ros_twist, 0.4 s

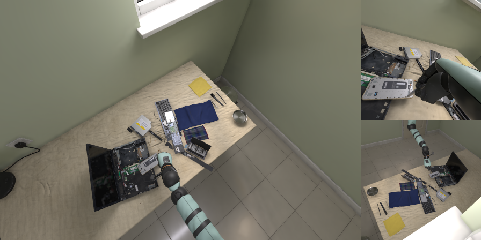R 398 10 877, 12 23 -97, 89 -46 0, 0, tips 15 38 124, 21 54 125, 5 51 124, -12 43 55, -28 40 51. Base. Camera 246 -34 1777, 30 -22 -93, -59 -81 0

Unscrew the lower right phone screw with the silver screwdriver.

twist: {linear: {x: 0.003, y: 0.000, z: 0.008}, angular: {x: 0.07, y: 0.21, z: -0.82}}
gripper: {position: 0.000}
thumb: {thumb_x: 0.000, thumb_y: 0.006, thumb_z: -0.004}
index: {index_x: 0.000, index_y: -0.002, index_z: -0.001}
middle: {middle_x: 0.000, middle_y: -0.003, middle_z: -0.002}
ring: {ring_x: 0.000, ring_y: 0.000, ring_z: 0.000}
little: {little_x: 0.000, little_y: 0.000, little_z: 0.000}
cmd_vel: {linear: {x: 0.000, y: 0.000}, angular: {z: 0.000}}
